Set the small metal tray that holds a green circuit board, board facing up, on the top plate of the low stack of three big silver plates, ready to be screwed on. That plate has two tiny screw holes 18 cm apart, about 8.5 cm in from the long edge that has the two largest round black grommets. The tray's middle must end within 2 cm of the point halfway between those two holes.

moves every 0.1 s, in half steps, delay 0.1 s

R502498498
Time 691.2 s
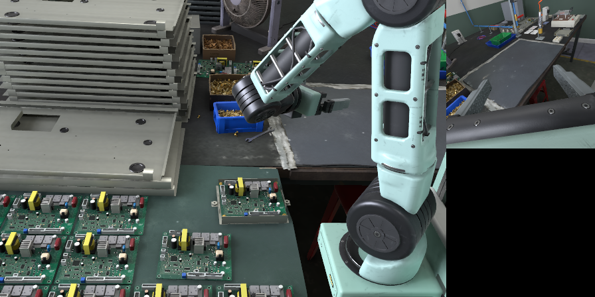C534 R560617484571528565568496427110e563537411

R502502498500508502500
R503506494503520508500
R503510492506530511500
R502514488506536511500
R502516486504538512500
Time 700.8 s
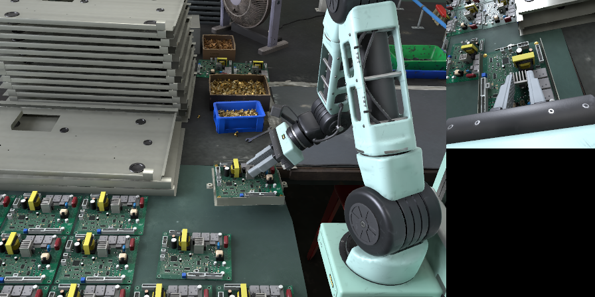C534 R521667476426567495493500600023e558549447

R502496500
R492490503
R475478507
R448466517500500502500
R423458528500502502500
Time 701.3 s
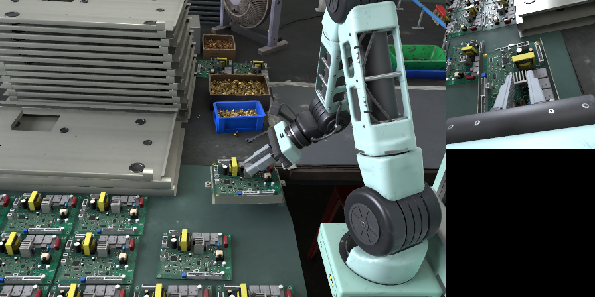C534 R519666477425566495493500600023e558549446

R408458538500504502500
R401462543
R399470546500504502500
R395476546
R395480544500504502500
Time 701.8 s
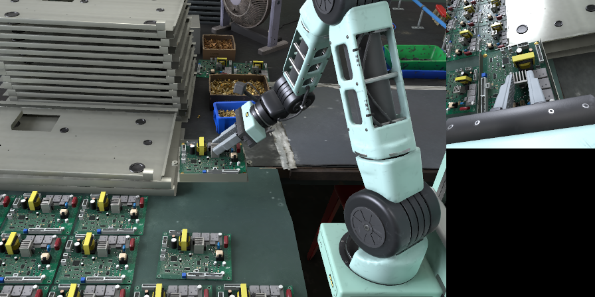C534 R497658486425566496495500600023e551548441

R395482542
R394486540500504502500
R392490537500504502500
R389492531
R391492527500504502500
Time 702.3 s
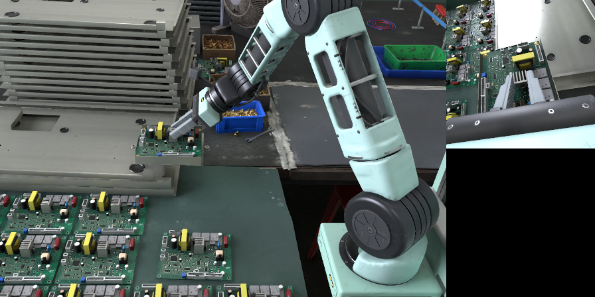C534 R471655496425566498498500600023e540554444

R390492521
R389494513500504502500
R388496507
R390498505500504502500
R398502504
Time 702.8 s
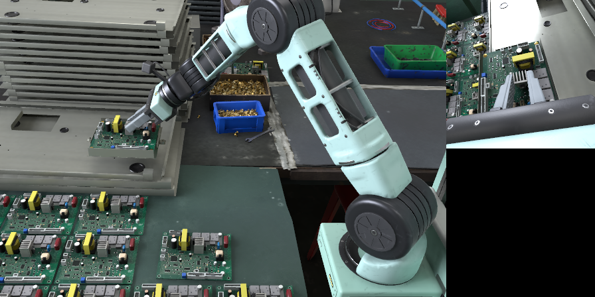C534 R442655501425566500500500600023e527563447

R403508501
R415514501500502502500
R428520502
R444526501
R462532501
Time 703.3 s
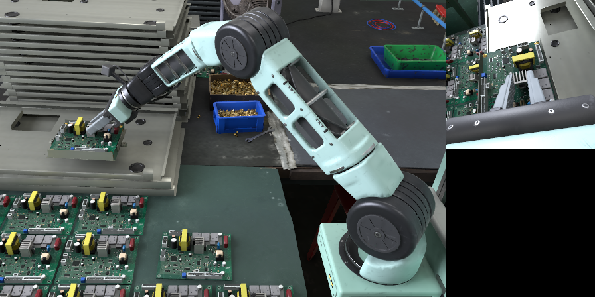C534 R419658501425566501502501600023e514576447

R480534501
R494530501
R500524500
R504516499
R504508497
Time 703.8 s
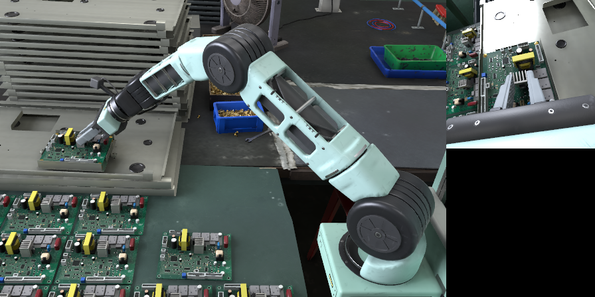C534 R413667501424565501502500600023e510584450

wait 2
R502496500500500502500
hold
R502496498500500502537
R502496498
hold
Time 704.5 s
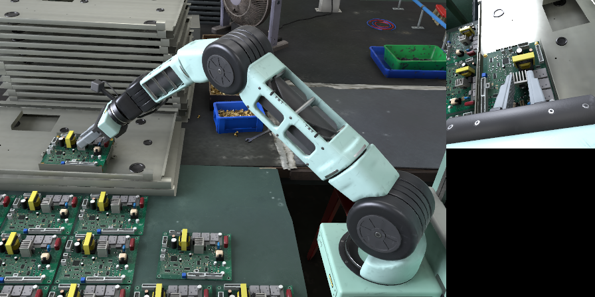C534 R413668502424565502502500600023e509584450

hold
R502496498500500500500
hold
R506488497
R516472498
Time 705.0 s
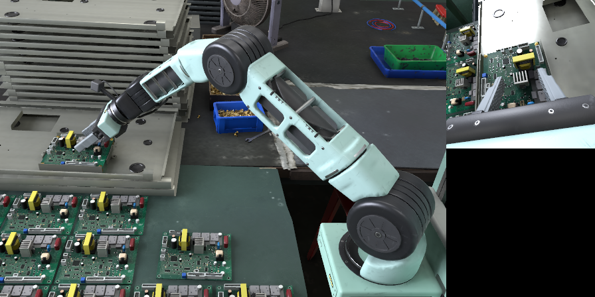C534 R413668501424565502502500600060e509584450

R530448498500500498500
R550422497499500496500
R568412497501500494500
R580414497501500494500
R578432496499500494500
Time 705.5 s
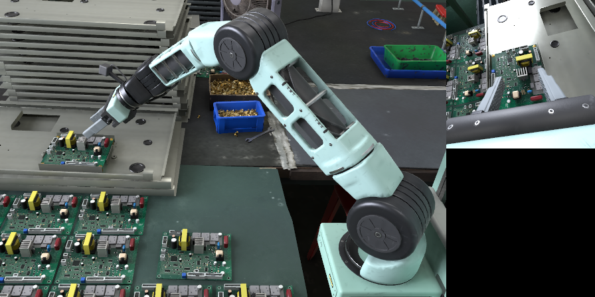C534 R422655501426567502502500600060e516573446

R566450497
R544472496499498496500
hold
R506496497
hold
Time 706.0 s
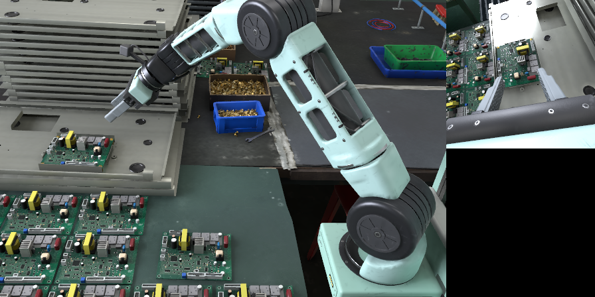C534 R435645501428569501502500600060e524562442

hold
hold
hold
R504496497
hold
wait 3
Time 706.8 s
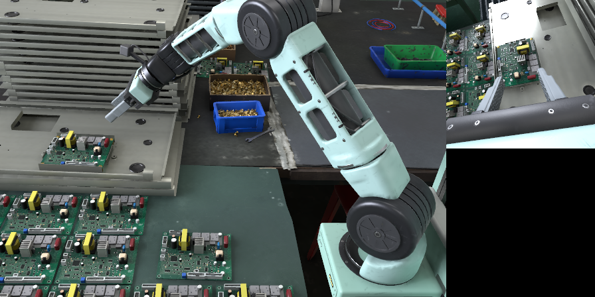C534 R435645501428570501502500600060e524562442

hold
hold
hold
hold
hold
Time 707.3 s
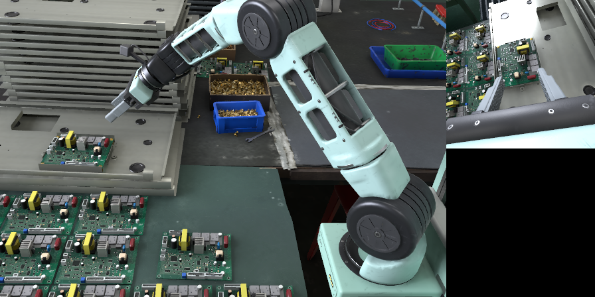C534 R435645501428570501502500600060e524562442

done
